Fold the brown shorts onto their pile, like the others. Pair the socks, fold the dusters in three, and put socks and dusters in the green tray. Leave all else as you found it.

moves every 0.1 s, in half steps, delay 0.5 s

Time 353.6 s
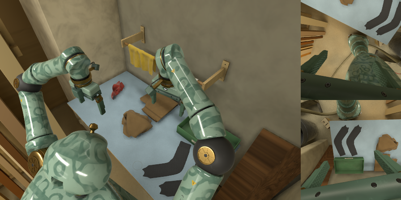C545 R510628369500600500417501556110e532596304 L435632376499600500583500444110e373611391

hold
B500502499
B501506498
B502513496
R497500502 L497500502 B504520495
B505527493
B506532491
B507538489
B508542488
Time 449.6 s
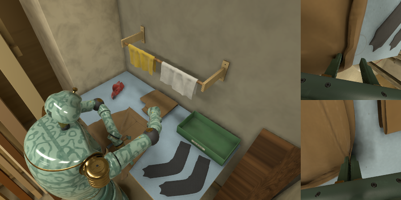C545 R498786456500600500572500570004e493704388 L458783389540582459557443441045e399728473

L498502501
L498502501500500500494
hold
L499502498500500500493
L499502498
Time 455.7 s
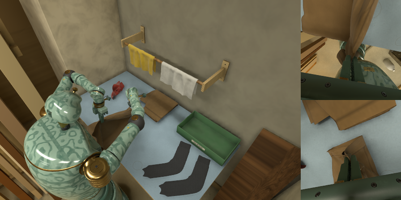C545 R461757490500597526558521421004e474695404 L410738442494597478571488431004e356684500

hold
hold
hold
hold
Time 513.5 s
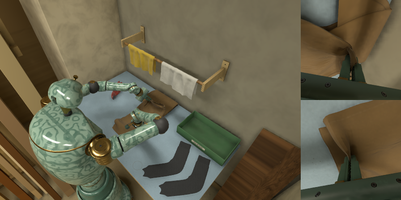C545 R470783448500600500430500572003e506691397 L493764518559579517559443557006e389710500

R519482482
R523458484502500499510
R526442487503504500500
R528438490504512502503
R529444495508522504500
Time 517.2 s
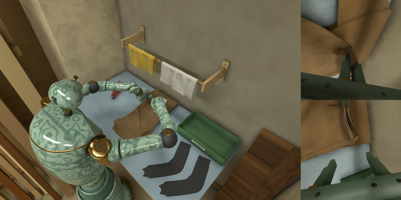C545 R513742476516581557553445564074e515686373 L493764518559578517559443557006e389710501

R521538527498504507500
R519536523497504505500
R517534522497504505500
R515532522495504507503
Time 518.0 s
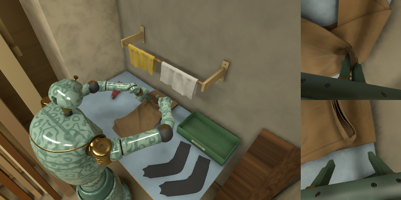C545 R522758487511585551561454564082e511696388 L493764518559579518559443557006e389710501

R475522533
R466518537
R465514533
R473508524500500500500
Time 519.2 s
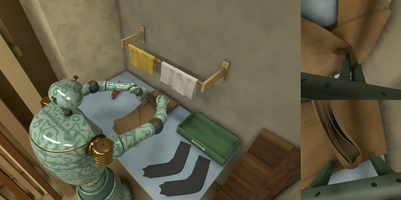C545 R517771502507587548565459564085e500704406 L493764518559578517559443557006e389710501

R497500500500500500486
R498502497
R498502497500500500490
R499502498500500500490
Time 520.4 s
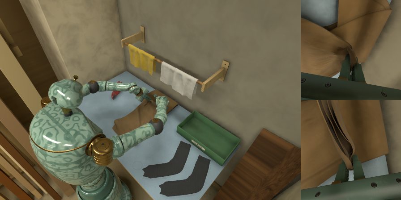C545 R516772501508587548565459564009e500705405 L493764518559578517559443557006e389710501

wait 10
R498486497 L498492497
R495472494502500499500 L495484494498500501500
R491460489503500498500 L491478492495500504500
R487452487503500498500 L488474489494500505500
R488450484503500498500 L484472487494500505500
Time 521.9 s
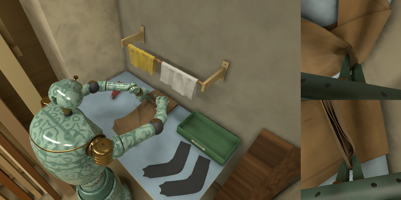C545 R516772501507587548565459564009e500705405 L493764518559579517559443557006e389710501

R485452481503500498500 L482472484495500507500
R482456481503500498500 L481474482495500507500
R482458481503500498500 L482474481495500507500
R481462479e511466476 L479476481494500505500
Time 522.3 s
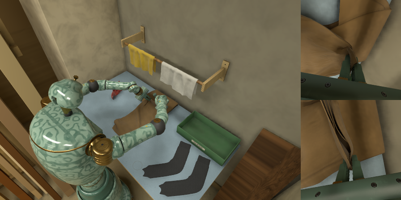C545 R515766499509587549565457563009e503702403 L492761517558580516560445559006e388708502

R480466475502500499500e511470476 L477476477495500504500e486490511
R477470475500500500500 L474476474495500504500
R475474472497500502500 L473478473497500505500
R473474470495500504500 L472476471497502505500
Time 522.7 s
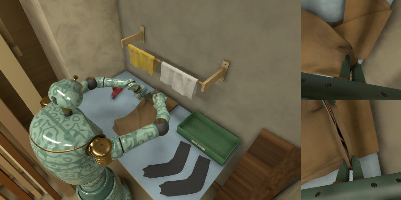C545 R512757496511585551564455562009e507695397 L488755514554583513562450561006e386704504

R471474467497500505500 L469478468
R469478464 L466478463497500502500
R469480464497498502500 L464480465495500504500
R474486467495498504500 L468482469495500504500
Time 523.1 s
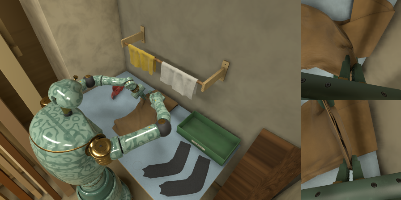C545 R508750491511585552564454562009e509689392 L483750509552585510563454563006e382701506

R481490477 L477488477
R490496487 L488494489
R496498495 L495498497
hold
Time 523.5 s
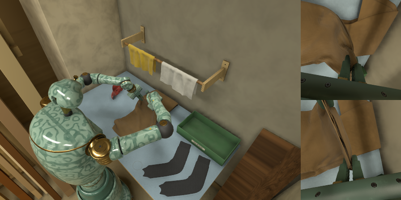C545 R501745482509587549565457563008e511685385 L476745501550586507565457563006e377697510

hold
hold
hold
B498500499
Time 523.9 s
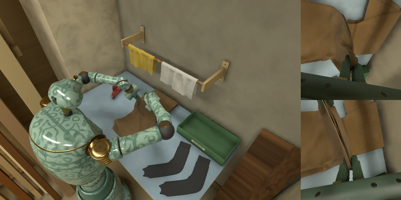C545 R498744479508587548565459564008e512683383 L473744498549587506565459564006e375696510

B488500491
B472500481
L497494492501500502500 B459500472
B457500470
B464500475
B479500486
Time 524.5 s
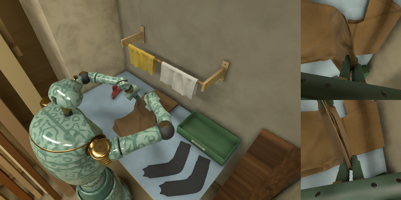C545 R498744479508587548565459564008e512683383 L473744497549587506565459564006e375696510

L503506510
hold
hold
hold
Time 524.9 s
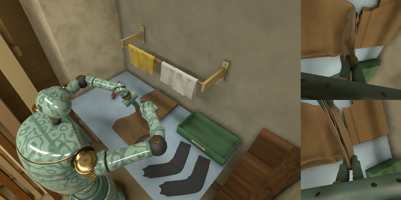C545 R493743453512587548570459558008e499683358 L469743474549587503571459557006e374695496

hold
hold
hold
hold
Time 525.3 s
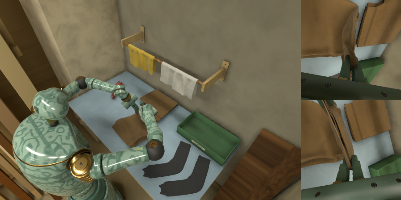C545 R493744453512588547571459558008e498684356 L470744474549587502571459557006e374696496

hold
R499498498
hold
hold
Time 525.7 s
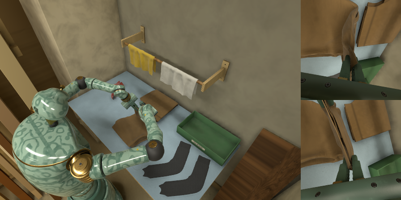C545 R493744453512587547571459558008e498684356 L470744474549587502571459557006e374695495

hold
L499498498
hold
hold
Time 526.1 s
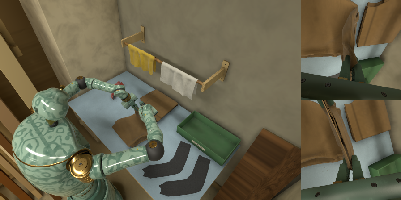C545 R493744453512587547571459558008e498684356 L469744474549587502571459557006e374695495

hold
hold
R489500493 L491500495
R479504486498498501500 L481504489498498501500
R467506478497496502500 L471508482497496502500
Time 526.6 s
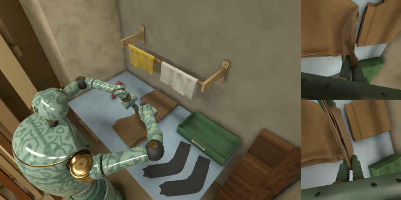C545 R493744453512587547571459558008e498684356 L470744474549587502571459557006e374695495

R462508474498494504500 L465510479497494502500
R460512473498494504500 L464512477498494504500
R460514473498494504500 L464514477498494504500
R460514473497494502500 L464516477498494504500
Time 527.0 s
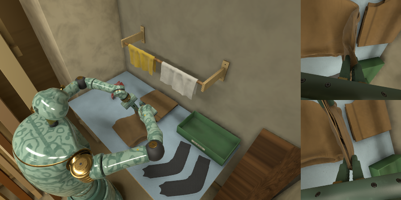C545 R491745452512588547571460558008e498684355 L468744473549587502571459558006e372696496

R460516473498496504500 L464516477497494505500
R462516472498496504500 L466518476497496505500
R462516472498494504500 L466518476497496502500
R463518473497496502500 L466518476497496502500
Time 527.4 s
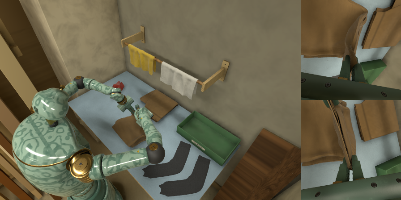C545 R484747447508589546569462561008e498684353 L462746469547588502569461561006e370696497

R464520475 L467520478
R466522473498500501500 L468522477
R466522471 L470524475500500503500
R468524472500500503500 L470524475
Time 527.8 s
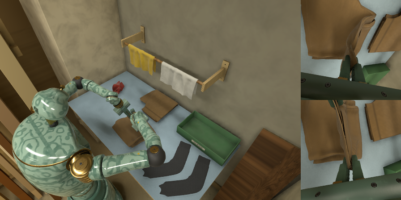C545 R475751440504590544568465565008e499686349 L454751463545589502567465565006e366698499

R466526473 L468526477497500502500
R467526475497500502500 L468528477
R467528475 L471528477
R469530474e502510499 L471530477500500503500
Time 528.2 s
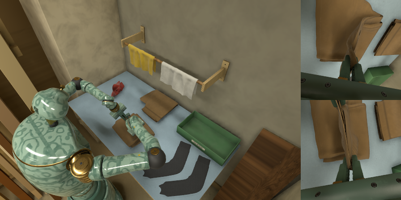C545 R468756434503590543567466566008e499688348 L447756458544590502567466566006e364701499

R470530475 L471530477
R471530477498500501500 L473530478498500501500
R471532477498498504500 L474532480497500502500
R473534478 L475534482
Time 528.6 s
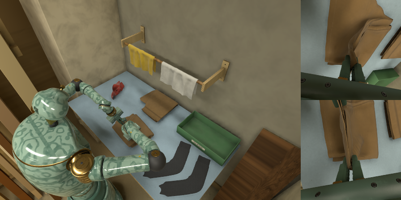C545 R461762429502591542568468566008e499692348 L441761453543590501567467566006e362705499

R474536477497500502500 L477536480498500504500
R474536477 L477536480
R477536480498500501500 L476538483498500501500
R480530485500500503500 L482530487498500501500
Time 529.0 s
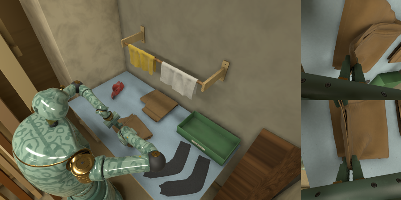C545 R455768424501591541568469567008e499696348 L435768449542591500568469567006e361709499

R486520488 L487522490
R492510493 L492512493498500501500
hold
hold
